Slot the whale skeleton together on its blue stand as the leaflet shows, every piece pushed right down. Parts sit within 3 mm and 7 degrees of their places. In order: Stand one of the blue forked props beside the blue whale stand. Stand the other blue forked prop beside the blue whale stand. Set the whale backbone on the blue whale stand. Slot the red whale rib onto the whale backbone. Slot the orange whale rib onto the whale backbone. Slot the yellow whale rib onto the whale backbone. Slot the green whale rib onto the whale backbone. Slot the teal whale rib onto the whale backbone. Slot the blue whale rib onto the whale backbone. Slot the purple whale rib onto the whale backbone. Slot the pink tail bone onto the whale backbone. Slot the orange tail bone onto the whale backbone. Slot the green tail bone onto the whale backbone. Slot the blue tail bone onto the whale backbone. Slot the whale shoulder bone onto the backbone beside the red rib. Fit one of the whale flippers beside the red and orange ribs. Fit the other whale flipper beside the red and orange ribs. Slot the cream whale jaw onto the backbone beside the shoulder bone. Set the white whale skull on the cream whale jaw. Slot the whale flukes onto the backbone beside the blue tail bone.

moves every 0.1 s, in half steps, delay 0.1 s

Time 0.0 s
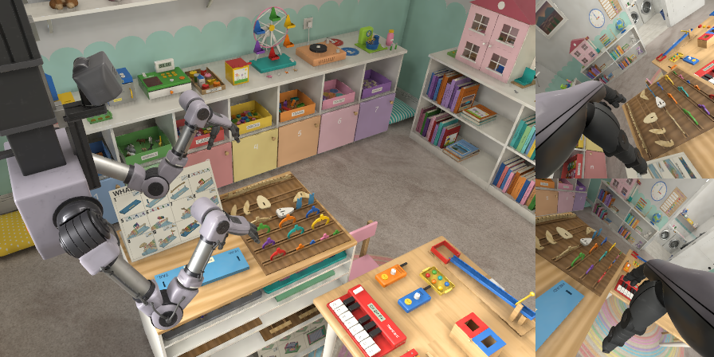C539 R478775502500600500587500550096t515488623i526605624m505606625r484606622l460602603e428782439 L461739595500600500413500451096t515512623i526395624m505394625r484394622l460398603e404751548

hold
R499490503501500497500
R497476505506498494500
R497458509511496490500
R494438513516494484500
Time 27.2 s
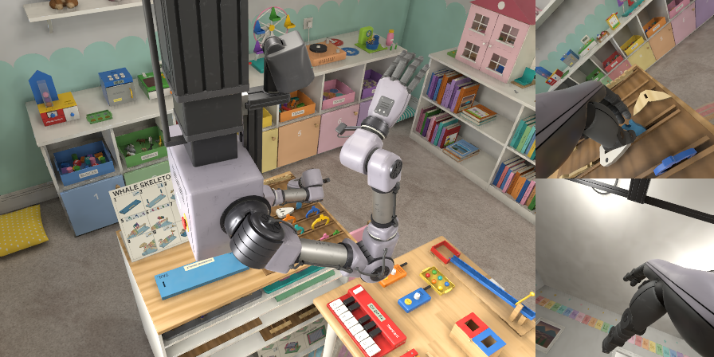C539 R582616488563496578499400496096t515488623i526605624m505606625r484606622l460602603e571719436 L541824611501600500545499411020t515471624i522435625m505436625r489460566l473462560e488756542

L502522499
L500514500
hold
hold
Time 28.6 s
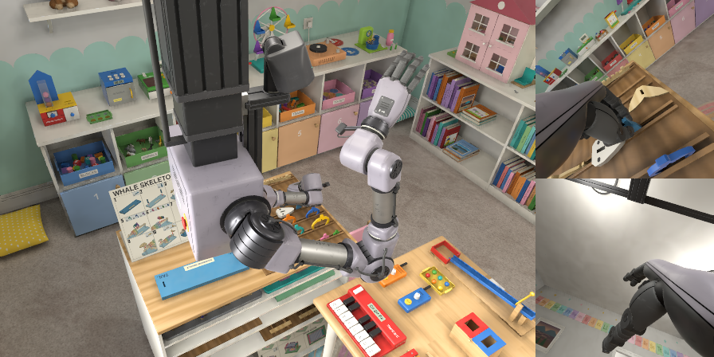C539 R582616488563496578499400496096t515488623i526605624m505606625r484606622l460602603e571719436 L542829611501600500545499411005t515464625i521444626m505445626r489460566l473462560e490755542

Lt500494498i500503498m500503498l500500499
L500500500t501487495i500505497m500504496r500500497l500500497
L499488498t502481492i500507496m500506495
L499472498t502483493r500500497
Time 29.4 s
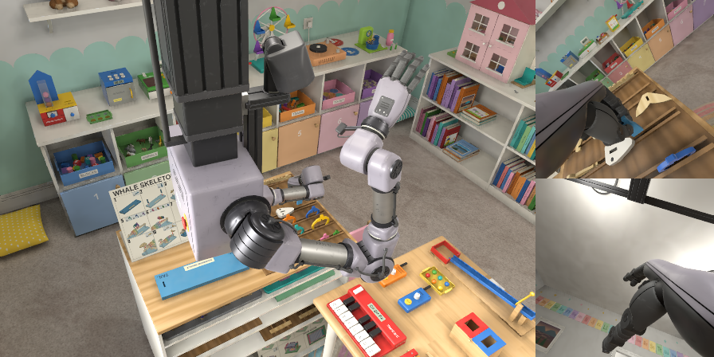C539 R582616488563496578499400496096t515488623i526605624m505606625r484606622l460602603e571719435 L541817610501600499542499409001t515461624i521445625m505446625r489460561l473462555e485757541

L467412458483532507500
L465416457483532506500m500508496r500499498l500499498
L466426460485528505500
L470436466487524504500r500499498l500499498
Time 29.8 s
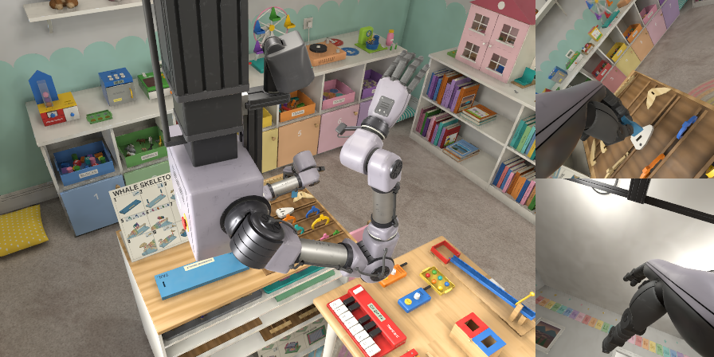C539 R582616488563496578499400496096t515488623i526605624m505606625r484606622l460602603e572719435 L534798601495599489521490403001t515461624i521445625m505446625r488459558l473462553e474761539

L477450474490518503500
L486468483494512502500
L493484492497506503500r500499499l500499499
hold
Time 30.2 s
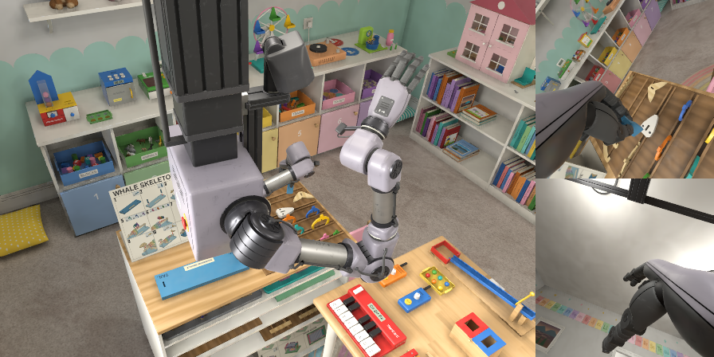C539 R582616488563496578499400496096t515488623i526605624m505606625r484606622l460602603e571719435 L529789596492598484509485402001t515461624i521445625m505446625r488458556l473461551e468762539

L500500500498500501500
hold
hold
B499500500
B494500500
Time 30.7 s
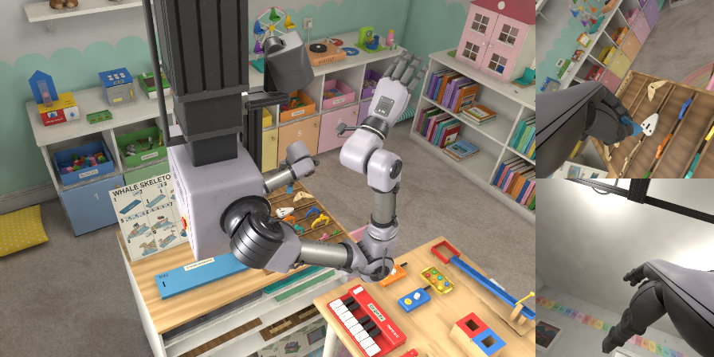C539 R582616488563496578499400496096t515488623i526605624m505606625r484606622l460602603e571719436 L529789596491598483509484402001t515461624i521445625m505446625r488457555l472460551e468762539

B486498500
B475496500
B465494500
B456493500
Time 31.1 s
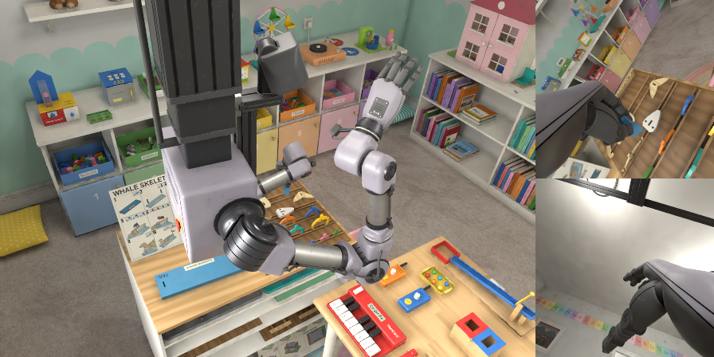C539 R577616486563496578499400496096t515488623i526605624m505606625r484606622l460602603e566719433 L524788593491598483509484402001t515461624i521445625m505446625r488457555l472460551e463762537

B449492500
B443492499
B438491499
B435490500
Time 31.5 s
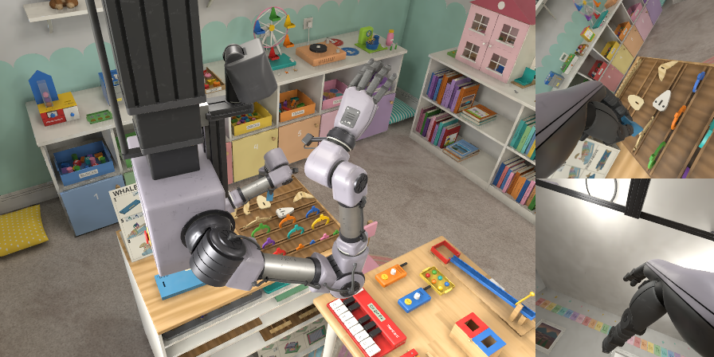C539 R558616474563496578499400496096t515488623i526605624m505606625r484606622l460602603e547719421 L505788582491598483509484402001t515461624i521445625m505446625r488457555l472460551e445762526

B435489500
B434490500
B436490499
B441491499
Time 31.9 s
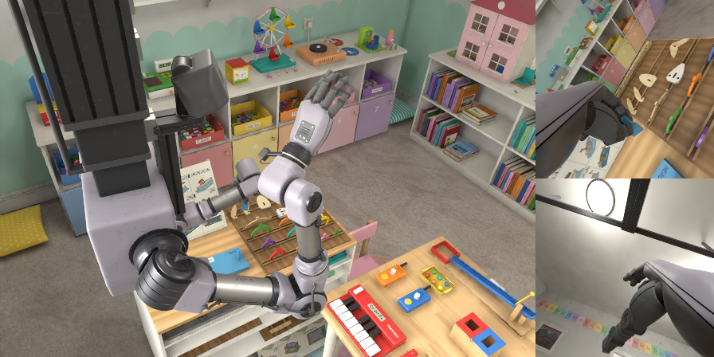C539 R532616459563496578499400497096t515488623i526605624m505606625r484606622l460602603e522719407 L480789567491598483509484402001t515461624i521445625m505446625r488457555l472460551e419762511

B446492500
B452493500
B459494500
B469495500
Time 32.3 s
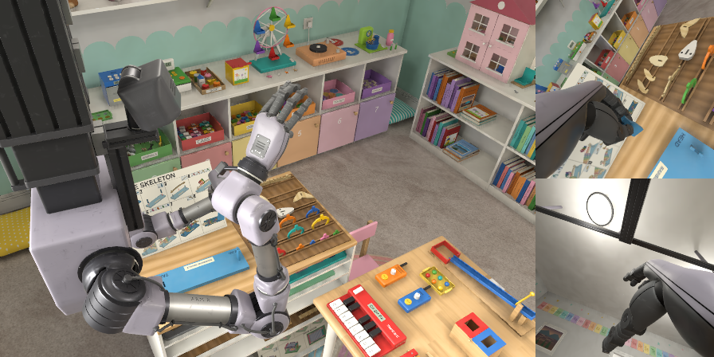C539 R511616447563497578499400497096t515488623i526605624m505606625r484606622l460602603e501719394 L458789554491598483509484402001t515461624i521445625m505446625r488457555l472460551e398762498

B478496500
B489498500
hold
hold
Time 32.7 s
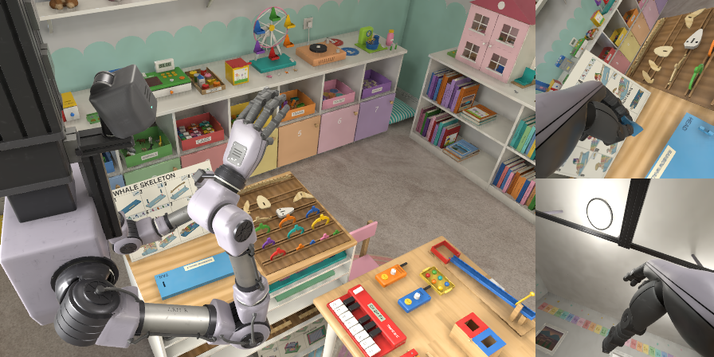C539 R502616442563497578499400497096t515488623i526605624m505606625r484606622l460602603e492719389 L450789549491598483509484402001t515461624i521445625m505446625r488457555l472460551e389762493

hold
hold
hold
hold
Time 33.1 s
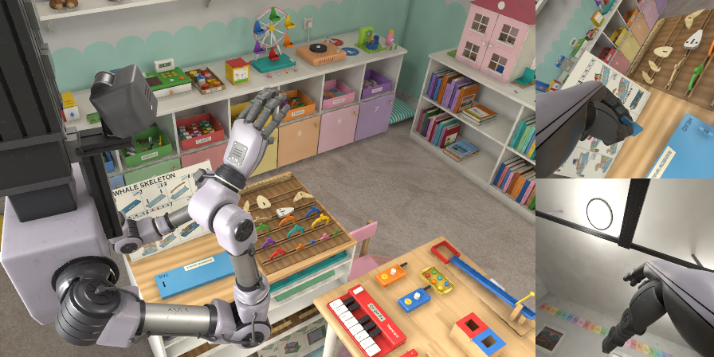C539 R503616442563496578499400496096t515488623i526605624m505606625r484606622l460602603e492719389 L450789549491598483509484402001t515461624i521445625m505446625r488457555l472460551e389762493

L496504493500506500500
L489510487498512501500
L480518477496518499500
L476524470496526499500
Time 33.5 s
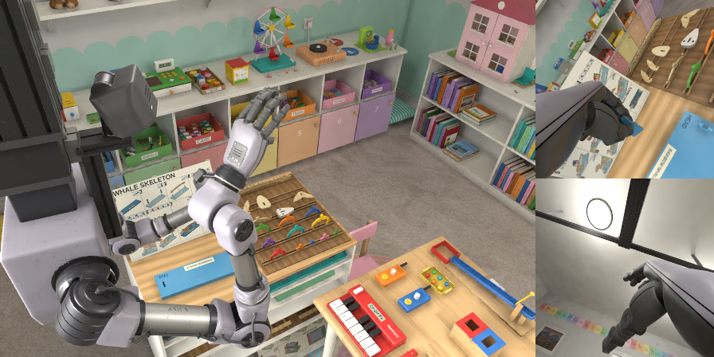C539 R503616442563496578499400496096t515488623i526605624m505606625r484606622l460602603e492719389 L449790548490598483505483401001t515461624i521445625m505446625r488457555l472460551e387763492

L469530462494532500500
L467534456494534500500
L465532457494534500500
L464532455494536500500
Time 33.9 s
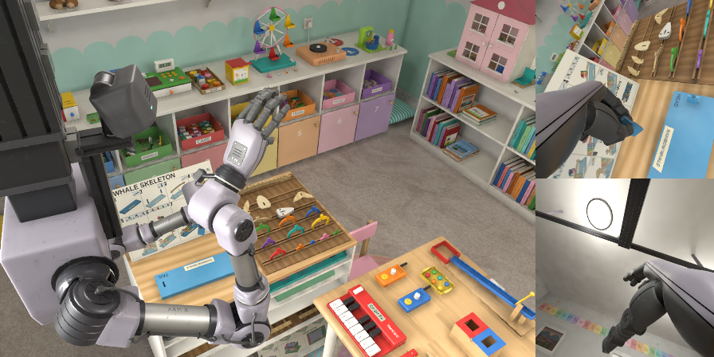C539 R503616442563496578499400496096t515488623i526605624m505606625r484606622l460602603e492719389 L442796540486597482483480404001t515461624i521445625m505446625r488457555l472460551e376764486

L463532457494536500500
L462534455494536500500
L462532455493536498500
L462532453493536498500
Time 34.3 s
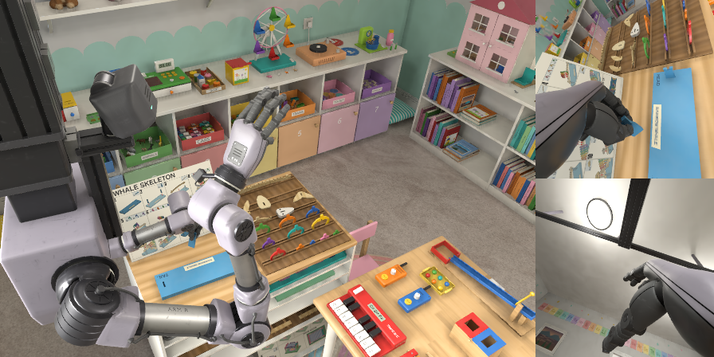C539 R503616442563496578499400496096t515488623i526605624m505606625r484606622l460602603e492719389 L434803530481597482457475413001t515461624i521445625m505446625r488457555l472460551e362764479

L462532455493534498500
L462530453493534498500
L460530454493536498500
L460530454493534498500
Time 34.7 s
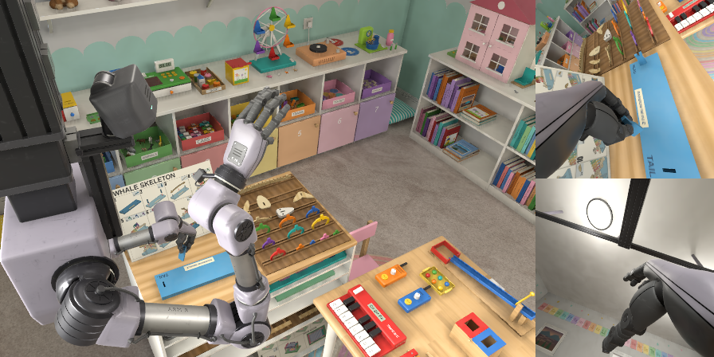C539 R503616442563496578499400496096t515488623i526605624m505606625r484606622l460602603e492719389 L427809521477596483438473427001t515461624i521445625m505446625r488457555l472460551e349761473

L460530454493534498500
L460530454493536498500
L464528459494532500500
L467526464496526499500
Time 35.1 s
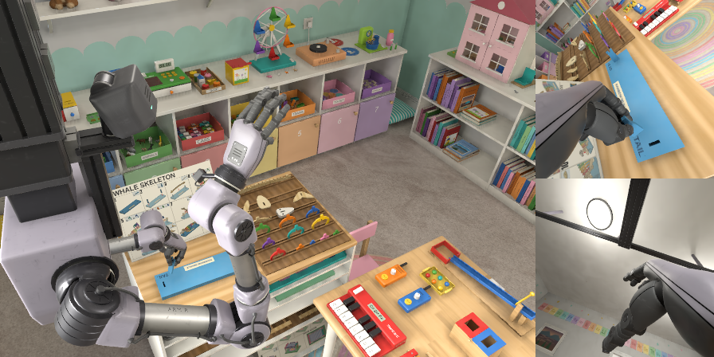C539 R503616442563496578499400496096t515488623i526605624m505606625r484606622l460602603e492719389 L417816510474595486419470450001t515461624i521445625m505446625r488457555l472460551e338756468

L480526477497516499500
L491526490497508499500
L497516499
hold
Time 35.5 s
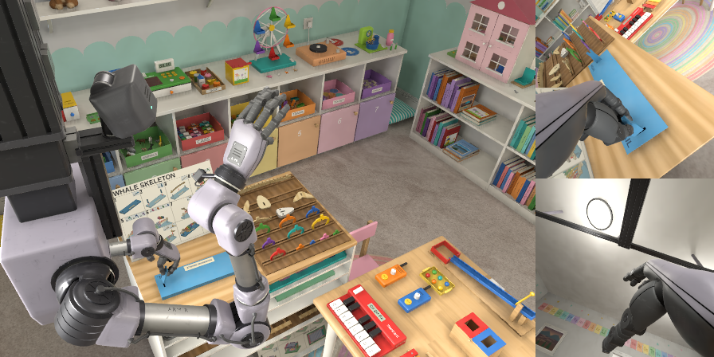C539 R503616442563496578499400496096t515488623i526605624m505606625r484606622l460602603e492719389 L412822505472595487412470463001t515461624i521445625m505446625r488457555l472460551e334753465

hold
L500500500
hold
L500502500498502501500
L502502499496504501500
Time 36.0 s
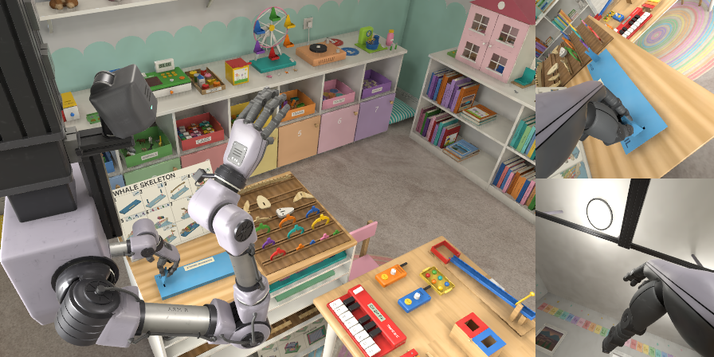C539 R503616442563496578499400496096t515488623i526605624m505606625r484606622l460602603e492719389 L412823505472595487412469463001t515461624i521445625m505446625r488457555l472460551e334753465

L502502499497506503500m500507497
L502504499
L502510499498502501500
L500514500
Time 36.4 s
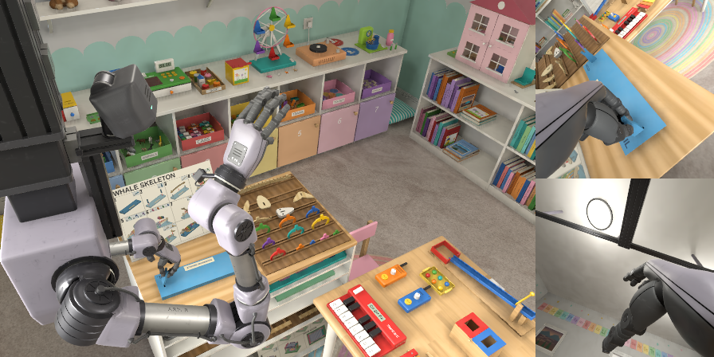C539 R503616442563496578499400496096t515488623i526605624m505606625r484606622l460602603e492719389 L412824505471595486412468466001t515461624i521445625m505446625r488457555l472460551e335754467

L500514500
L500508500
L501504502
L501502502
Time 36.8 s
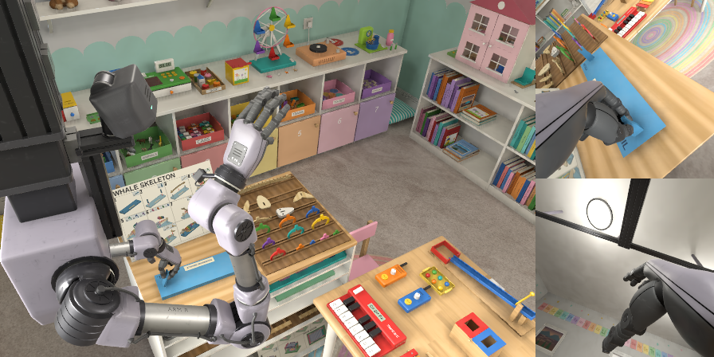C539 R503616442563496578499400496096t515488623i526605624m505606625r484606622l460602603e492719389 L412826505471594485411467467001t515461624i521445625m505446626r488457555l472460551e335754467

L503502501
L504502501
hold
L503502501501500497500
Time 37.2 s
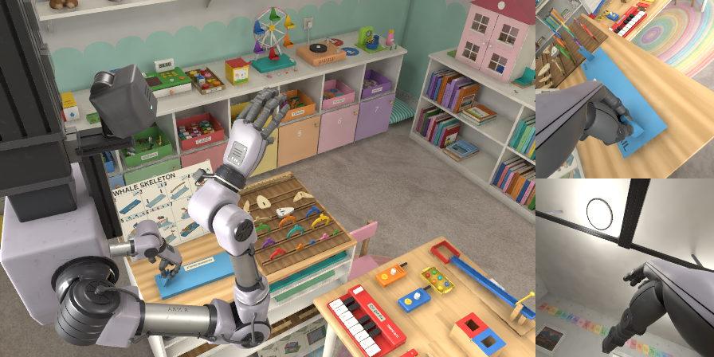C539 R503616442563496578499400496096t515488623i526605624m505606625r484606622l460602603e492719389 L413826505471594485411467467001t515461624i521445625m505446626r488457555l472460551e336755467

L496500499506500487500
L487498494512500477500
L482500489514500472500
L482502491514500470500
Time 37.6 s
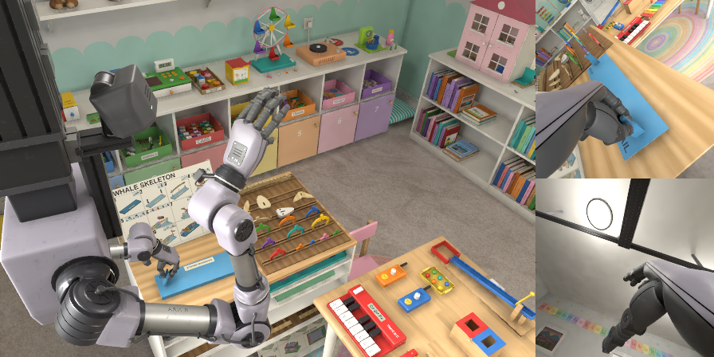C539 R503616442563496578499400496096t515488623i526605624m505606625r484606622l460602603e492719389 L412826505482598491408480466001t515461624i521445625m505446626r488457555l472460551e332752465

L482506491512500473500
L482510489511500475500
L487514492506500486500i499511496m500509496
L490518495
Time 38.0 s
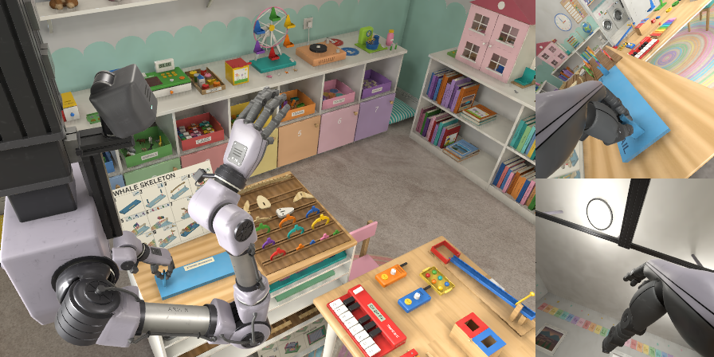C539 R503616442563496578499400496096t515488623i526605624m505606625r484606622l460602603e492719389 L410826504501600500406501465001t515461624i521445625m505446626r488457555l472460551e323745460

L497514497
L494516496
hold
hold
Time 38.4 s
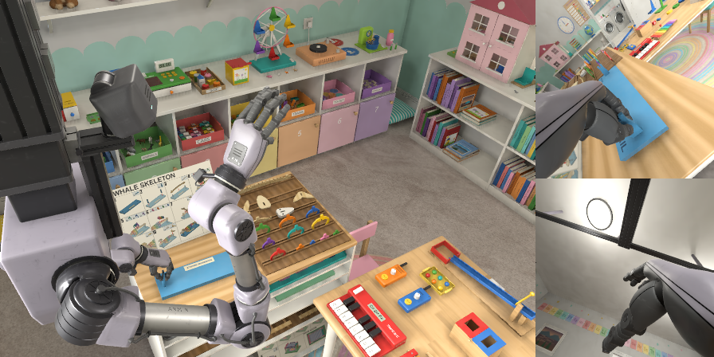C539 R503616442563496578499400496096t515488623i526605624m505606625r484606622l460602603e492719389 L409828503501600500406501465001t515461624i521445626m505446626r488457555l472460551e322744459

L500504500
hold
hold
L500498500499500503500
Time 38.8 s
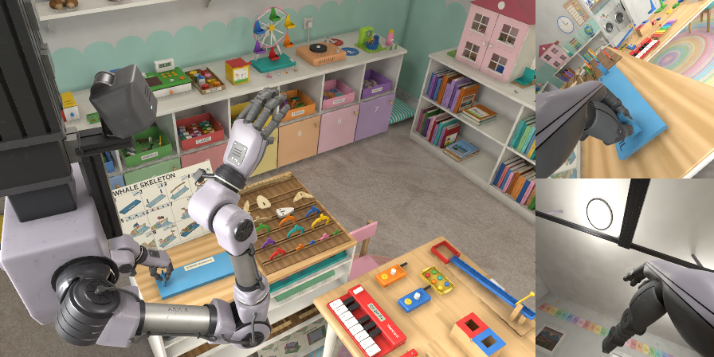C539 R503616442563496578499400496096t515488623i526605624m505606625r484606622l460602603e492719389 L409828503502600500406502465000t515461624i521445625m505446626r488457555l472460551e322745459

L500492500497500505500
L505494503498500507500
L508496504497498509500
L507498502495498510500
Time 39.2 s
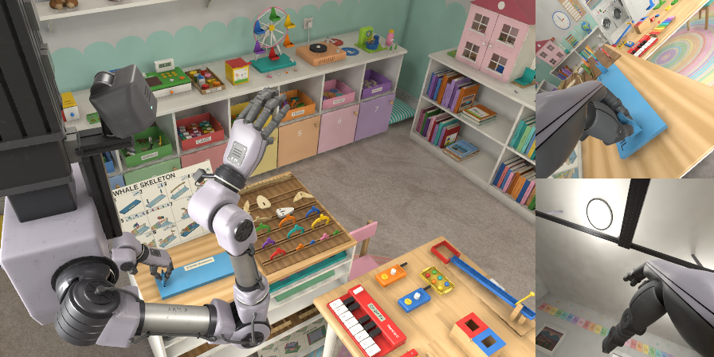C539 R503616442563496578499400496096t515488623i526605624m505606625r484606622l460602603e492719389 L409827503497600499407497465001t515462624i521445625m505446626r488457555l472460551e323745460

L505500503493500511500
L506500504494500513500
L506500504495498512500
L505500503495498510500
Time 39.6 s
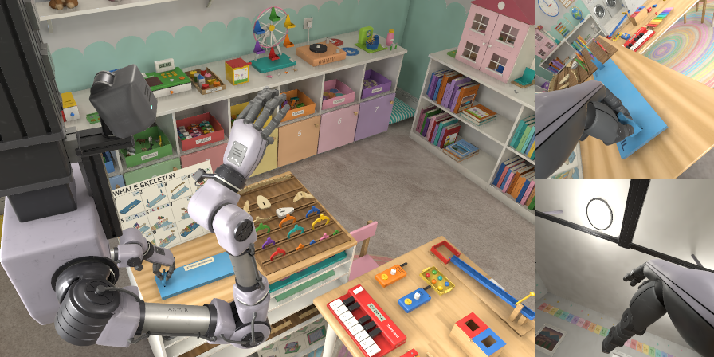C539 R503616442563496578499400496096t515488623i526605624m505606625r484606622l460602603e492719389 L410827504489599494407487464001t515462624i521445625m505446626r488457555l472460551e326748462

L504500501495500510500
L505500503495500510500
L505500503497500509500
L501500502498500507500
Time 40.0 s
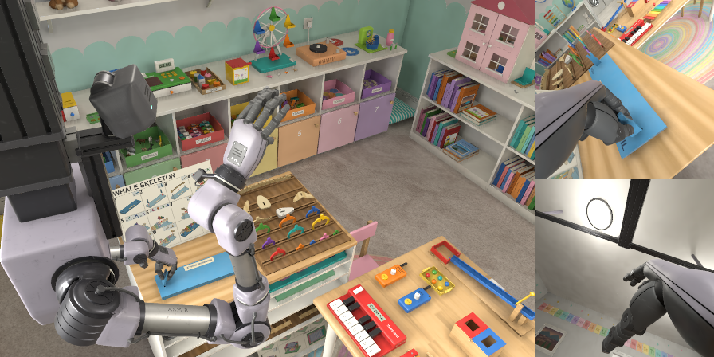C539 R503616442563496578499400496096t515488623i526605624m505606625r484606622l460602603e492719389 L411827504482598490409479464001t515462624i521445625m505446626r488457555l472460551e329750464

L500500500
hold
hold
L503504501498500501500
L503508501498502501500
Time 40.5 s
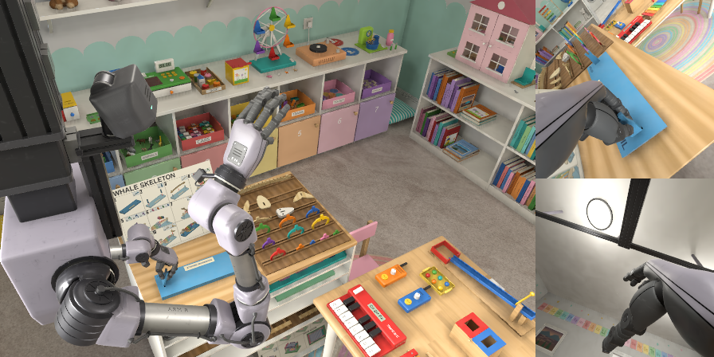C539 R503616442563496578499400496096t515488623i526605624m505606625r484606622l460602603e492719389 L411827504479597490409477464001t515462624i521445625m505446626r488457555l472460551e331751464

L503508501
L500506500
hold
L502502499
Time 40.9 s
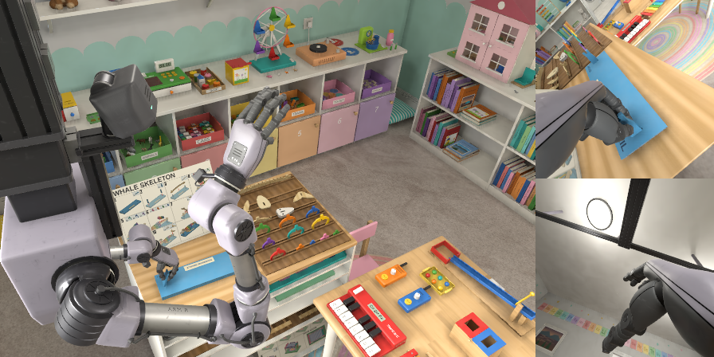C539 R503616442563496578499400496096t515488623i526605624m505606625r484606622l460602603e492719389 L411829505479597489409477465001t515462624i521445625m505446626r488457555l472460551e332752465

L503500501
L505500503
L505500503
L505502503
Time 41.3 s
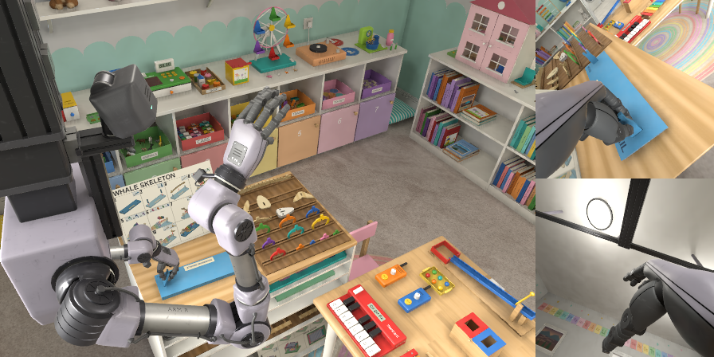C539 R503616442563496578499400496096t515488623i526605624m505606625r484606622l460602603e492719389 L412829505479597489409477465001t515462624i521445625m505446626r488457555l472460551e332752465

hold
hold
hold
L497500499503500491500
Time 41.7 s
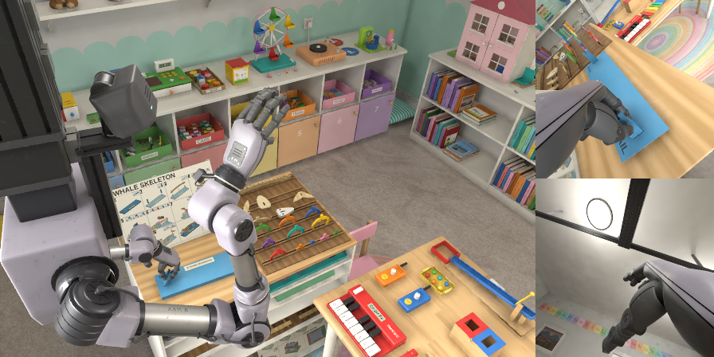C539 R503616442563496578499400496096t515488623i526605624m505606625r484606622l460602603e492719389 L412829505479597489409476465001t515462624i521445626m505446626r488457555l472460551e333753466

L492502496507500483500
L490504495508500480500
L492506494508500480500
L487506494512500477500
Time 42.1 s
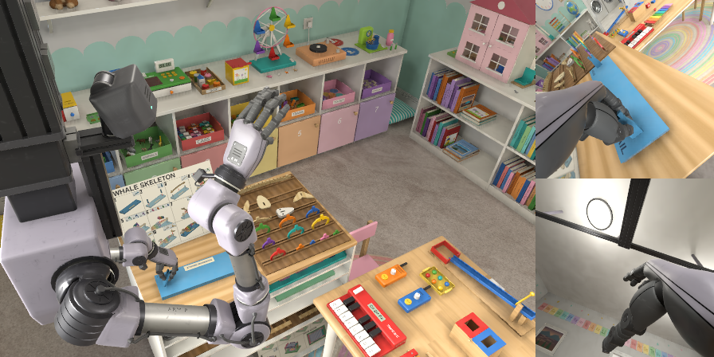C539 R503616442563496578499400496096t515488623i526605624m505606625r484606622l460602603e492719389 L412829505489599493407487465001t515461624i521445626m505446626r488457555l472460551e328750464

L482508491512500473500
L482510489512500473500
L482514491511500475500t501486495m500509495
L487518492508500485500
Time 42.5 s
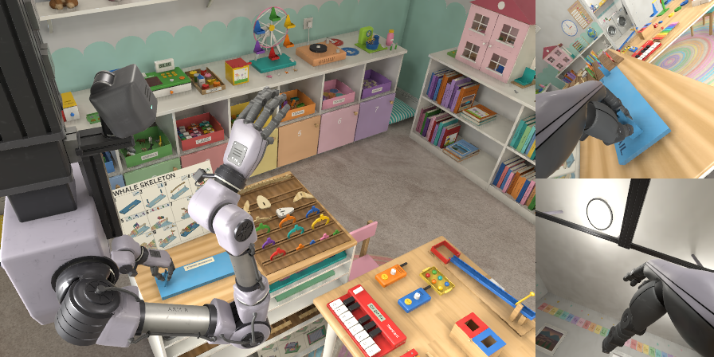C539 R503616442563496578499400496096t515488623i526605624m505606625r484606622l460602603e492719389 L410829504507600502407508465000t515461624i521445626m505446626r488457555l472460551e322744460

L490520495
L499514498
hold
L499508498
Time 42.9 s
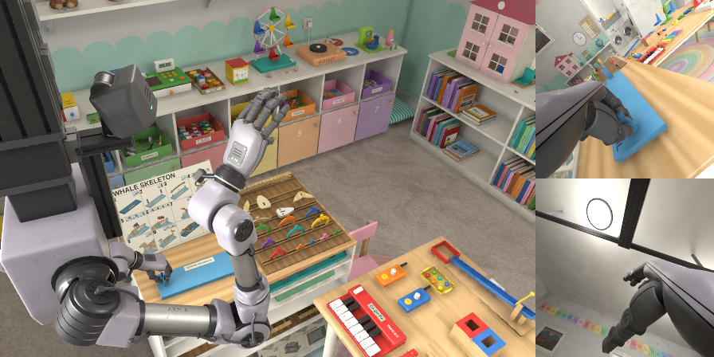C539 R503616442563496578499400496096t515488623i526605624m505606625r484606622l460602603e492719389 L409831503514599505408515465001t515462624i521446625m505447625r488457555l472460551e322743458

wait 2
Lt501492497i500505498m500504498
Lt500499500i500501500m500501500
Lt500501500i500499500m500499500
Li500499500
Lt500500499i500499500m500499500
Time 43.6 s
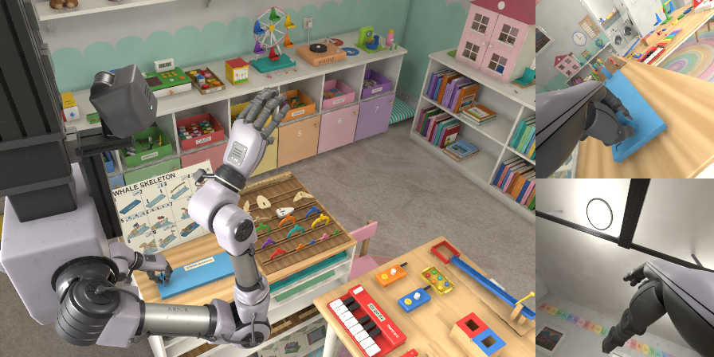C539 R503616442563496578499400496096t515488623i526605624m505606625r484606622l460602603e492719389 L409832503514599505408515465003t515464625i521445626m505446626r488457555l472460551e322744458

Lt500501500i500499500m500499500
Lt500505500i501495500m500494500r500500501
Lt500508500i501492500m500490500r500502505l500501504
Lt500506500m500492500r500503506
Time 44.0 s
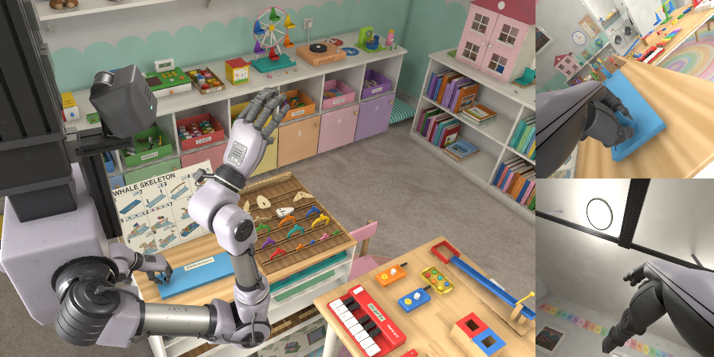C539 R503616442563496578499400496096t515488623i526605624m505606625r484606622l460602603e492719389 L409832503514599505408515465007t515466624i521443626m505444625r488457555l472460551e322744458

Lt500502500r500503507l500501505
Lr500501506l500501504
Ll500501504
L500494500l500501503
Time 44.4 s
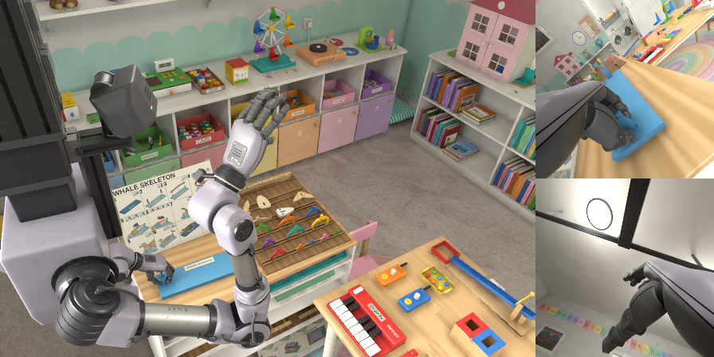C539 R503616442563496578499400496096t515488623i526605624m505606625r484606622l460602603e492719389 L409832503514599505408515465020t515471624i522436626m505436625r489461564l473462556e322744458

L500480500
L498462501r500500501
L500444500
L500434500
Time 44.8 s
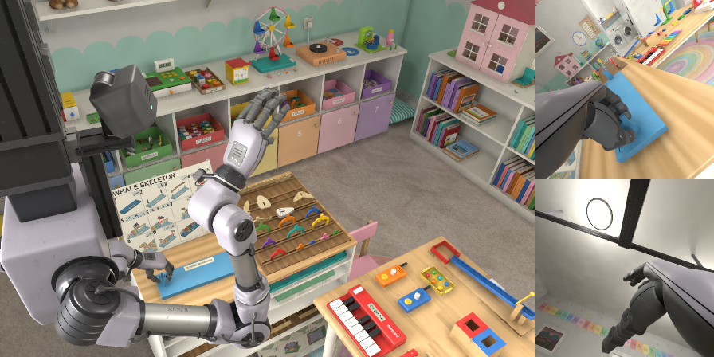C539 R503616442563496578499400496096t515488623i526605624m505606625r484606622l460602603e492719389 L409828503514599505408515465020t515471624i522436626m505436625r489460566l473462559e320742458

L500432500
L500442500
L500460500
L500474500
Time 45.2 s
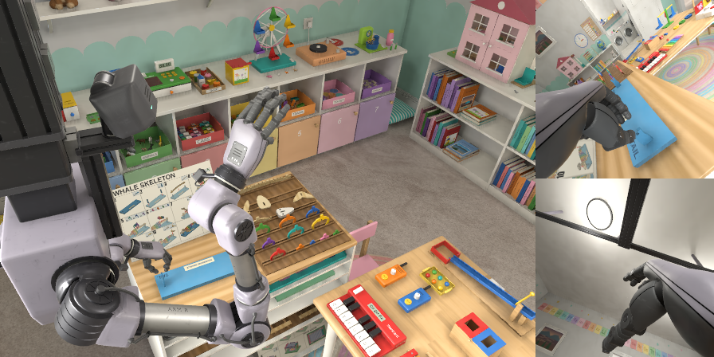C539 R503616442563496578499400496096t515488623i526605624m505606625r484606622l460602603e492719389 L408814503514599505408515465020t515470624i522436626m505436625r489460566l473462559e315737458

L500490500
hold
hold
hold
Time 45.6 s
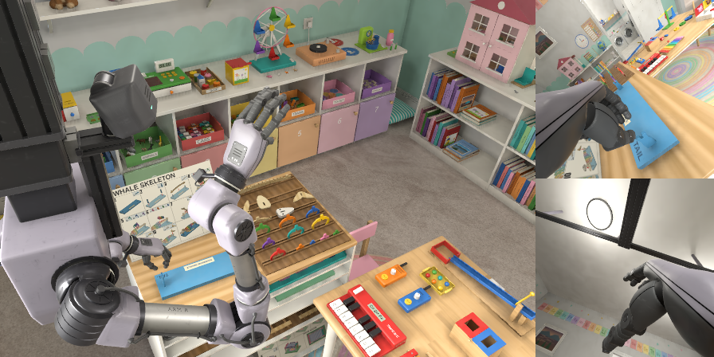C539 R503616442563496578499400496096t515488623i526605624m505606625r484606622l460602603e492719389 L409811503514599505408515465020t515470624i522436626m505436625r489460566l473462559e313735458

B501500500
B505501500
B514502500
B524503500
B533504500
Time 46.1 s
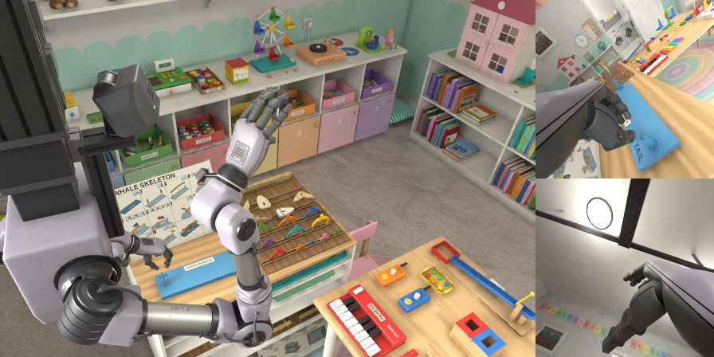C539 R505616443563497578499400496096t515488623i526605624m505606625r484606622l460602603e494719390 L410811504514599505408515465020t515470624i522436626m505436625r489460566l473462559e316735459

B541506500
B549507500
B555508501
B560509501
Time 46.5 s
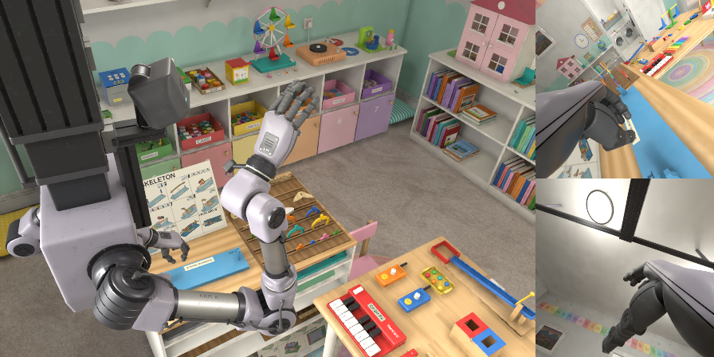C539 R520616452563496578499400496096t515488623i526605624m505606625r484606622l460602603e510719399 L426811513514599505408515465020t515470624i522436626m505436625r489460566l473462559e331735468

B564509500
B566509500
B566509500
B567509501
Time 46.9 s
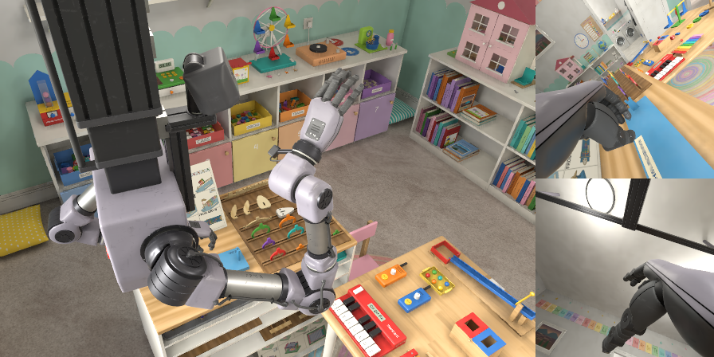C539 R545616466563496578499400496096t515488623i526605624m505606625r484606622l460602603e534719413 L450811527514599505408515465020t515470624i522436626m505436625r489460566l473462559e355735482

B565509501
B562509500
B556508500
B549507500
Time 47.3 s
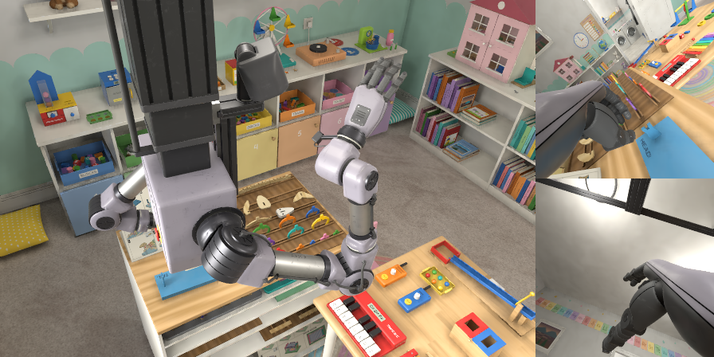C539 R570616480563496578499400496096t515488623i526605624m505606625r484606622l460602603e560719427 L476811541514599505408515465020t515470624i522436626m505436625r489460566l473462559e381735496

B543506500
B535505500
B526503501
B516502501
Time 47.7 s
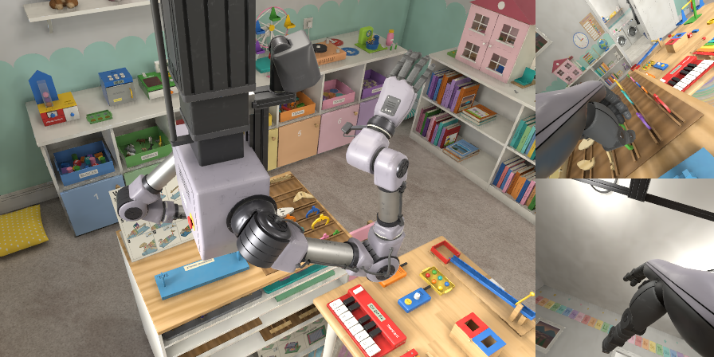C539 R587616490563496578499400496096t515488623i526605624m505606625r484606622l460602603e576719437 L493811551514599505408515465020t515470624i522436626m505436625r489460566l473462559e398735505

hold
hold
hold
hold
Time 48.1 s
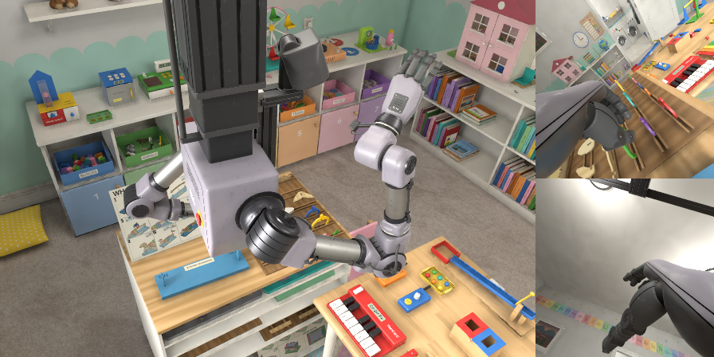C539 R590616492562496578499400496096t515488623i526605624m505606625r484606622l460602603e580719439 L496811553514599505408515464020t515470624i522436626m505436625r489460566l473462559e401735507

hold
hold
L501502510498494501500
L503504522499488503500
